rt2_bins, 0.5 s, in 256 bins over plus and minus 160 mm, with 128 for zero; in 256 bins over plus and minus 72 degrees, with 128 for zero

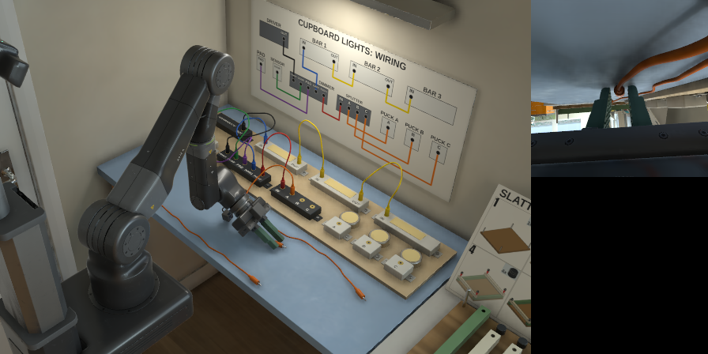R 484 -103 15, 18 -81 -56, 98 22 0, 21. Camera -469 -955 1233, 57 54 -61, 69 -72 1

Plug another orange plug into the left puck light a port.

0 129 128 128 128 128 128 255
